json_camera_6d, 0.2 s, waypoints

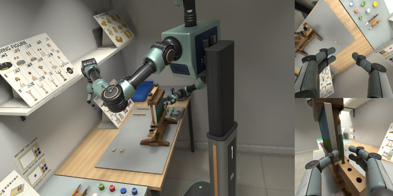R 114 40 1785, -73 36 -58, -67 -22 71, 24, tips 0 -21 145, 12 20 147, -12 19 146. L -269 40 1366, 14 89 42, -87 32 -38, 41, tips 0 29 145, 12 -29 147, -12 -28 146. Base. Camera 992, -15 -89 -42
{"right": {"position": [0.114, 0.040, 1.785], "rotation": [-0.126, -0.909, -0.397, -0.671, -0.216, 0.709], "gripper": 0.024, "thumb": [0.000, -0.021, 0.145], "index": [0.012, 0.020, 0.147], "middle": [-0.012, 0.019, 0.146]}, "left": {"position": [-0.269, 0.040, 1.366], "rotation": [0.474, 0.313, -0.823, -0.869, 0.318, -0.379], "gripper": 0.041, "thumb": [0.000, 0.029, 0.145], "index": [0.012, -0.029, 0.147], "middle": [-0.012, -0.028, 0.146]}, "base": [0.000, 0.000, 0.000]}

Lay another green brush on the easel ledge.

{"right": {"position": [0.136, 0.028, 1.802], "rotation": [-0.146, -0.911, -0.385, -0.651, -0.204, 0.731], "gripper": 0.026, "thumb": [0.000, -0.022, 0.145], "index": [0.012, 0.020, 0.147], "middle": [-0.012, 0.021, 0.146]}, "left": {"position": [-0.269, 0.040, 1.366], "rotation": [0.474, 0.312, -0.824, -0.869, 0.317, -0.379], "gripper": 0.041, "thumb": [0.000, 0.029, 0.145], "index": [0.012, -0.029, 0.147], "middle": [-0.012, -0.028, 0.146]}, "base": [0.000, 0.000, 0.000]}
